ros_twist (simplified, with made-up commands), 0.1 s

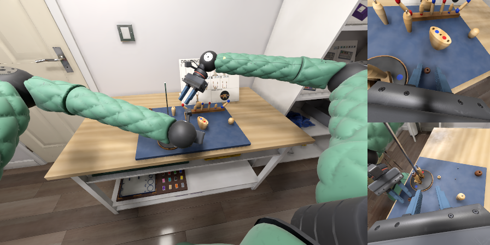R 654 -184 176, -27 66 -70, 93 38 0, 34. L 528 -196 56, 56 -44 -71, -61 -79 0, 32. Camera 142 -29 489, 73 -22 -65, -29 -96 0

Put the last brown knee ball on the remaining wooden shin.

right_twist: {linear: {x: 0.000, y: 0.000, z: 0.000}, angular: {x: 0.00, y: 0.00, z: 0.00}}
right_gripper: {position: 0.034}
left_twist: {linear: {x: 0.015, y: -0.012, z: -0.054}, angular: {x: 0.00, y: 0.00, z: 0.00}}
left_gripper: {position: 0.032}
